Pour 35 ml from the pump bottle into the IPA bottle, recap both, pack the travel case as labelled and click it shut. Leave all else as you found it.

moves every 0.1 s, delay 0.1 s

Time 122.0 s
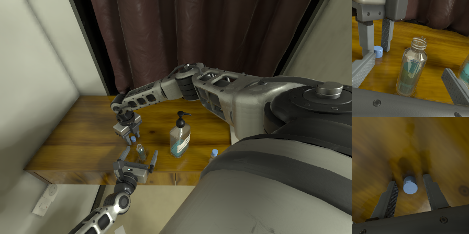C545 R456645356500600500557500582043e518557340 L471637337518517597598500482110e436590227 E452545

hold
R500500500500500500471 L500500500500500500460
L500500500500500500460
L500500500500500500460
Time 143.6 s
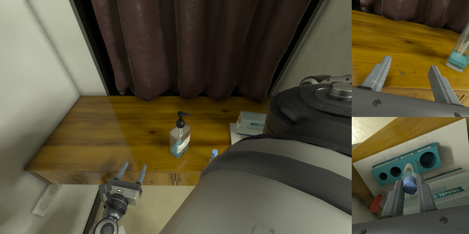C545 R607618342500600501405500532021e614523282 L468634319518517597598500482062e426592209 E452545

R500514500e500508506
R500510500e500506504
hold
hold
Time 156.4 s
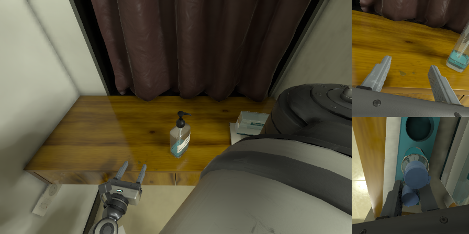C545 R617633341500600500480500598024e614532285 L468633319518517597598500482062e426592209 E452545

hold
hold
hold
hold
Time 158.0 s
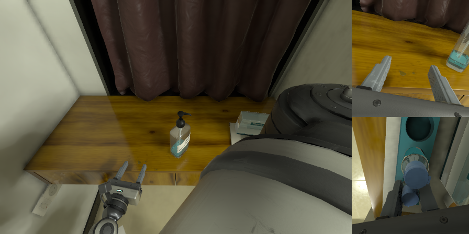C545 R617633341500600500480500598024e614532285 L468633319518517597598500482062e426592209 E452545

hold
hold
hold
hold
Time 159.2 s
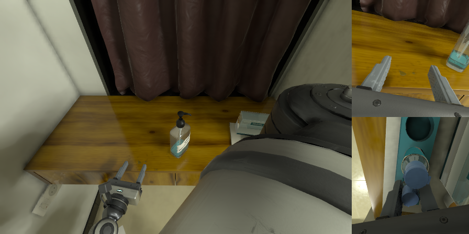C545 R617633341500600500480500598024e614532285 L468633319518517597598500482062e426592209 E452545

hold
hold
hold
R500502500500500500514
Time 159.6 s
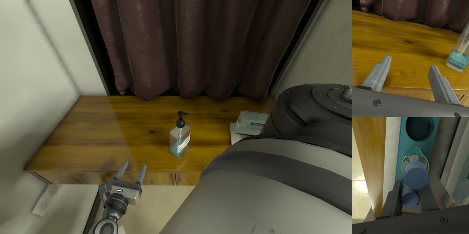C545 R617633341500600500480500598024e614532285 L468633319518517597598500482062e426592209 E452545

hold
hold
hold
R500497500
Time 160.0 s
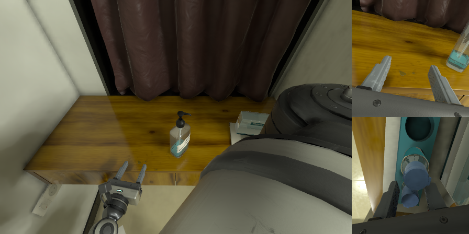C545 R617634341500600500480500598038e614532285 L468633319518517597598500482062e426592209 E452545

R500492500
R500483500
R500470500
R501461505500505500500e500482490
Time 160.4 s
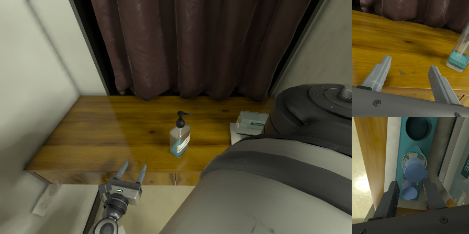C545 R617629341500600500480500598038e614530284 L468633319518517597598500482062e426592209 E452545

R504461517500514500500e499487500
R509470529500525500500e498497514
R514486537500535500500
R521499534500541500500
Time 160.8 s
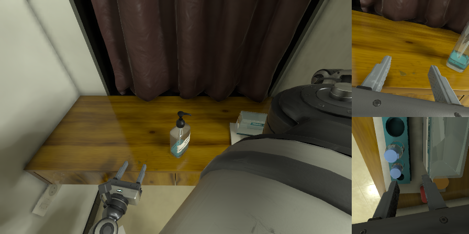C545 R620614350500600500507500600038e614525285 L468633319518517597598500482062e426592209 E452545

R532504518500543500500
R539506501500541500500e498510508
R539510490500535500500e500512501
R531514489500526500500e500512501
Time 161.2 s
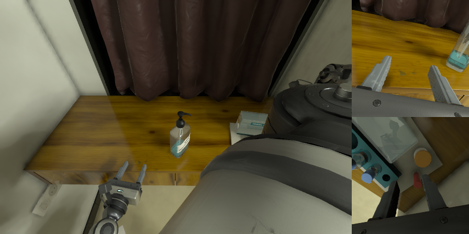C545 R634616355500600500564500577038e612529294 L468633319518517597598500482062e426592209 E452545

R517515494500514500500e498511502
R505512498500505499500
R500506500
hold
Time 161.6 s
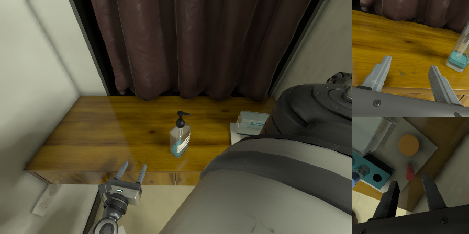C545 R640621353500600500577500563038e612533295 L468633319518517597598500482062e426592209 E452545

hold
hold
hold
hold
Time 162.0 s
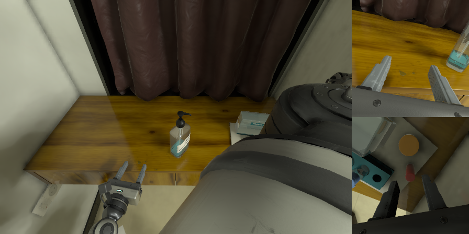C545 R640621353501600500577500564038e612533295 L468633319518517597598500482062e426592209 E452545

hold
hold
R501504499500500500494
R501510499
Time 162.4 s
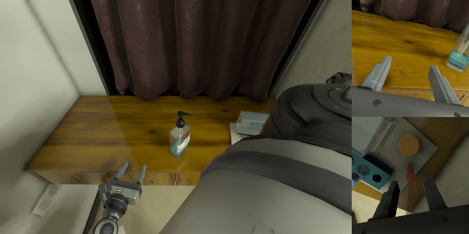C545 R640622353501600500577500564038e612533295 L468633319518517597598500482062e426592209 E452545

R500517499
R500523499
R501524499
R500521500
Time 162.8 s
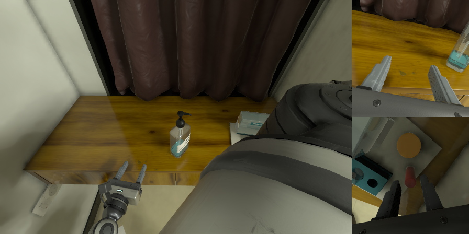C545 R640630352500600499577500564032e611537297 L468633319518517597598500482062e426592209 E452545

R500515500
R500510500
hold
hold
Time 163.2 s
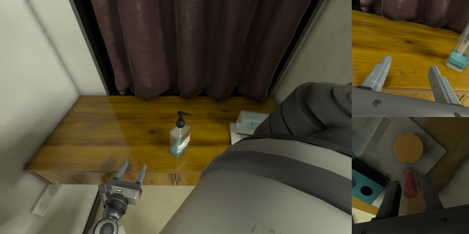C545 R640636352500600500577500564032e610542299 L468633319518517597598500482062e426592209 E452545

hold
hold
hold
hold
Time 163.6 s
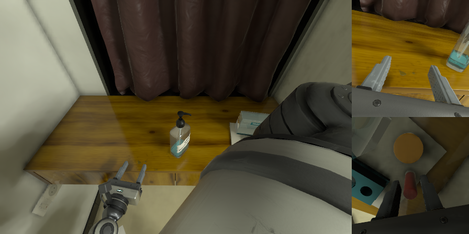C545 R640636352501600500577500564032e610542299 L468633319518517597598500482062e426592209 E452545

hold
R500501500500500500480
hold
hold
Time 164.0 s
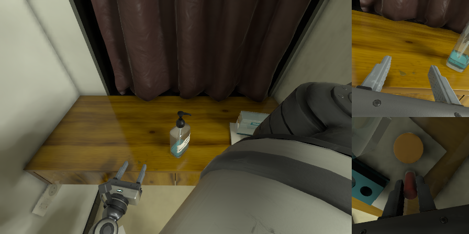C545 R640636352501600500577500564018e610542299 L468633319518517597598500482062e426592209 E452545

hold
hold
R500496500500500501492
R499491500
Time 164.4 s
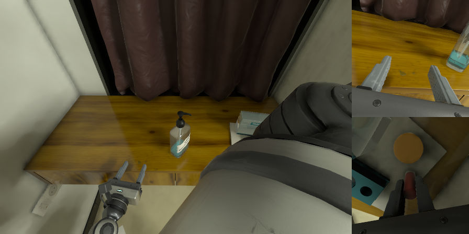C545 R640636352500600500577500564018e610542299 L468633319518517597598500482062e426592209 E452545

R495483496500496500500
R490475490500491500500e508475480
R482471483500484500500e510472471 Le501499501
R474473477500477500500e508471465
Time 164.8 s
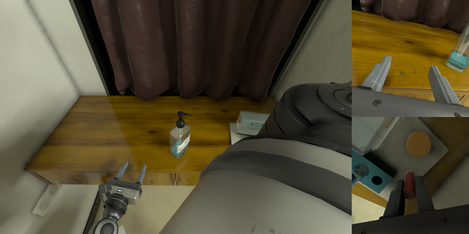C545 R637627349500600500571500571018e612536295 L468633319518517597598500482062e426593209 E452545

R472483476500476500500
R475495479500479501500
R484506487500486501500
R493511494500494500500
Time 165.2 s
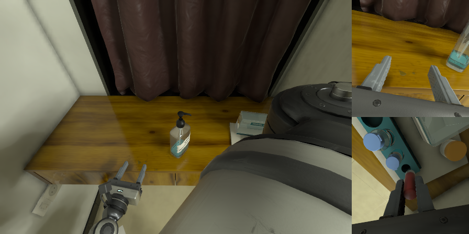C545 R626622340500600500544500590018e615526283 L468633319518517597598500482062e426593209 E452545

R498509498500498500500
hold
hold
hold
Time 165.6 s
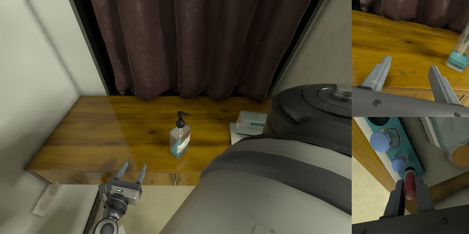C545 R625625339500600500541500591018e615526282 L468633319518517597598500482062e426593209 E452545

hold
hold
hold
hold
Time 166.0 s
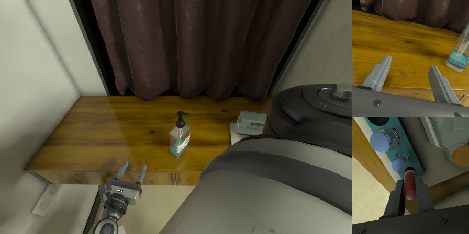C545 R625625339500600500541500591018e615526282 L468633319518517597598500482062e426593209 E452545

hold
hold
hold
R500504500
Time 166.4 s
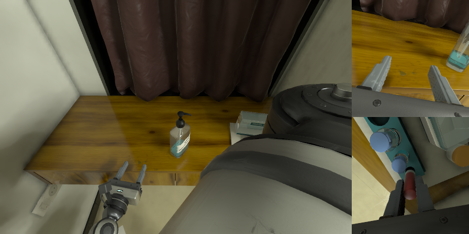C545 R625625339500600500541500591018e615526282 L468633319518517597598500482062e426593209 E452545

R501508500
R501510500
R500511500
R500513500
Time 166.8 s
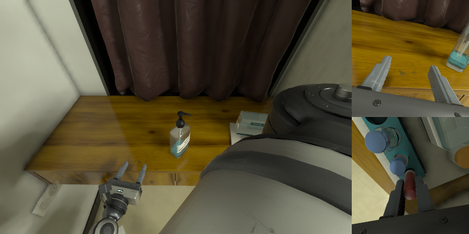C545 R625628339500600500541500591018e615528283 L468633319518517597598500482062e426593209 E452545

R500516500
R500514500
R500510500
Re500506500
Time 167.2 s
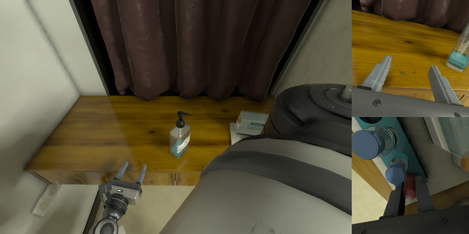C545 R625634339500600500541500591018e614531286 L468633319518517597598500482062e426593209 E452545

hold
hold
hold
hold
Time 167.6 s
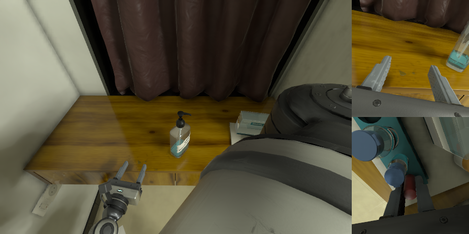C545 R625634339500600500541500591018e614532285 L468633319518517597598500482062e426593209 E452545

hold
R500501500500500500534
hold
hold
